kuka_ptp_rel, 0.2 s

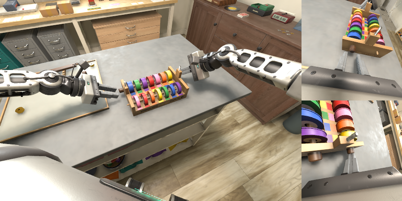R joints 79 14 -97 54 -52 41 56, 600 38 41, 18 72 -67, 55 49 67, 0. L joints 87 90 -121 118 -46 15 -71, 396 274 38, 54 -61 -58, -75 -66 0, 27. Torso joints 422. Base. Head 18 52. Camera 112 23 428, 59 19 -79, 31 -95 0

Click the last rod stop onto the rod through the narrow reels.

L: PTP_REL {A1 1.08, A2 0.53, A3 2.72, A4 0.87, A5 -18.56, A6 5.60, A7 19.60}
